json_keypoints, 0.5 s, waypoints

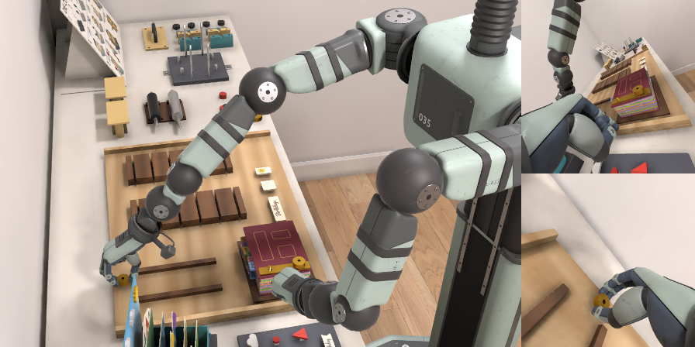R 685 -241 25, 0 0 -100, 97 -26 0, 18, tips 12 24 104, 20 53 105, 5 55 105, -8 35 48. L 428 17 98, -21 -32 -92, -30 92 -25, 0, tips 18 -37 68, 15 -39 104, 5 -36 63, -8 -34 56. Base. Camera 905 812 1087, -36 -71 -60, -89 45 1
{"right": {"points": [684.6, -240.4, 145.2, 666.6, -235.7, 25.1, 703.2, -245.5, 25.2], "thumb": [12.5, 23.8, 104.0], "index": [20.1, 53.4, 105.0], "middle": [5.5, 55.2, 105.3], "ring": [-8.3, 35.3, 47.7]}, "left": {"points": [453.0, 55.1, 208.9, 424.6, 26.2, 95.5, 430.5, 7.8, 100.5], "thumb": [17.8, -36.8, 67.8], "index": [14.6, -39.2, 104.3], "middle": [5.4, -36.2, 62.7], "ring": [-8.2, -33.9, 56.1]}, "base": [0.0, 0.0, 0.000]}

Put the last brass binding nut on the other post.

{"right": {"points": [684.3, -240.4, 179.2, 673.1, -238.4, 59.2, 695.5, -242.6, 59.2], "thumb": [12.5, 32.9, 101.5], "index": [19.2, 50.5, 104.2], "middle": [5.2, 48.4, 103.0], "ring": [-8.3, 35.8, 47.1]}, "left": {"thumb": [18.6, -37.0, 68.2], "index": [14.8, -39.9, 104.3], "middle": [5.4, -36.1, 63.2], "ring": [-8.0, -34.1, 55.6]}}
